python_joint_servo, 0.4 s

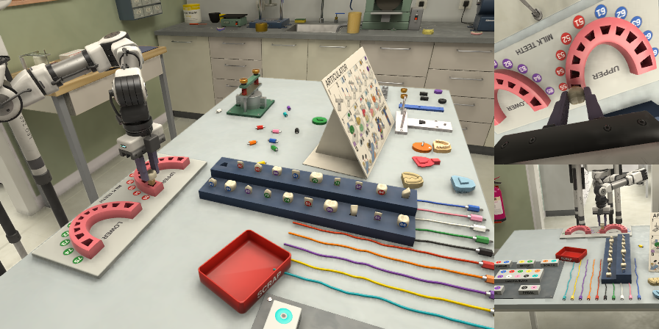R joints -44 104 91 111 -102 -85 -44, 688 -96 75, 0 1 -100, 39 92 1, 28. Torso joints 620. Base. Camera 1058 -791 531, -13 85 -52, 99 13 -5
arm.servo_j([-0.769, 1.808, 1.581, 1.946, -1.789, -1.487, -0.761])
arm.gripper.move(0.028)
torso.move(0.620)
base.move(0.000, 0.000, 0.000)

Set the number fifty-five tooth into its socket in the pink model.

arm.servo_j([-0.765, 1.793, 1.625, 1.953, -1.757, -1.452, -0.766])
arm.gripper.move(0.000)
